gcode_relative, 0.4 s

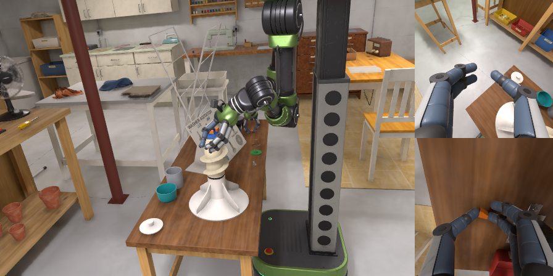R 272 -493 21, 0 0 -100, 98 22 0, 16, tips 0 -17 145, 12 20 147, -12 13 148. L 317 550 422, 52 57 -64, 71 -70 -4, 24, tips 0 21 146, 12 -20 146, -12 -19 146. Base. Camera 90 1436 852, 22 -89 -41, -98 -20 -10

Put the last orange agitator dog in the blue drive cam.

T1 G91 G1 X0.1 Y9.4 Z40.1 A-0.4 B-4.3 C-1.0 S0.7
T2 G91 G1 X0.0 Y0.0 Z0.0 A0.0 B0.0 C0.0 S23.7
